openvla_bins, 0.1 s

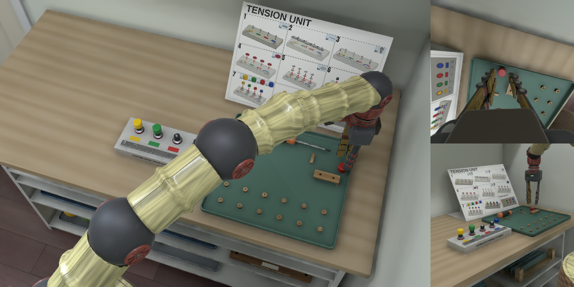R 354 38 1278, 2 57 82, -4 82 -56, 32. Camera 1153, -3 -56 -83

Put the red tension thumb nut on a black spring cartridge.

128 130 131 128 128 127 62
